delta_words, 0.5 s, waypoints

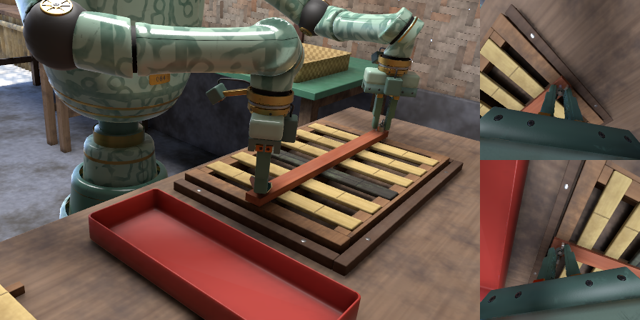R 57 328 671, 0 100 0, 10 0 99, 17. L 348 328 1013, -1 100 1, 100 1 -10, 16. Base. Camera 392, 3 40 92, 100 -7 0

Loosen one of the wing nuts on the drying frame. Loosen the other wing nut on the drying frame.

R down 1 near 1 ccw 49 close 17 L right 0 ccw 49 tipright 1 close 16 B500500500
